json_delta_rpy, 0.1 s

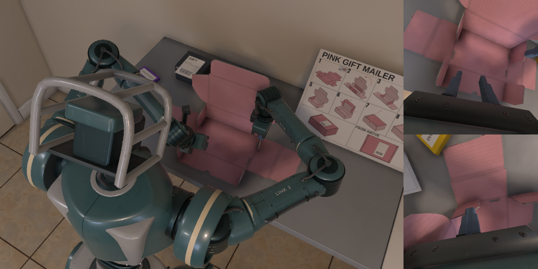R 520 -201 943, 9 0 -100, -100 1 -9, 0. L 384 -25 960, 54 -7 -84, 7 -99 13, 40. Base. Camera -262 -360 1964, 54 27 -80, 45 -90 0

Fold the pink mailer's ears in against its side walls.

{"left": {"position": {"x": -2.4, "y": 17.8, "z": -1.5}, "rotation": {"roll": 1.9, "pitch": -3.1, "yaw": -0.9}, "grip": 0.38}}
